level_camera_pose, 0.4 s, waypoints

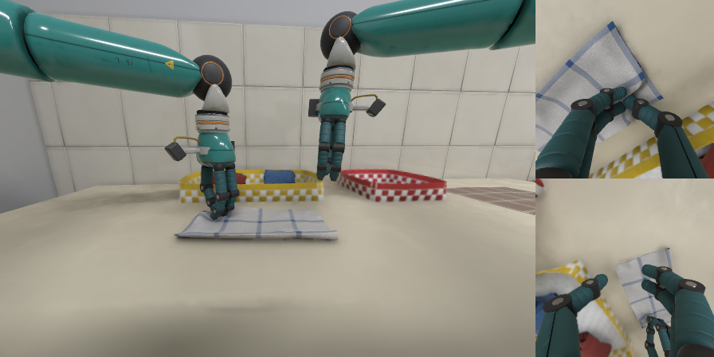R 119 57 355, -5 100 -4, -27 -5 -96, 46, tips 0 -32 146, 12 31 147, -12 31 147. L -99 134 336, 0 100 0, -74 0 68, 0, tips 0 8 146, 12 -5 147, -12 -5 147. Base. Head -3 12. Camera 934, 0 21 98, 100 0 0
R530514339495600496473495404046t500500500i500500500m500500500 L475533334500600500426500568000t500500500i500500500m500500500 B500500500 E500500

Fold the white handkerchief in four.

Ri500499500 L476530334497600503426496568000t500488495i500508496m500508497
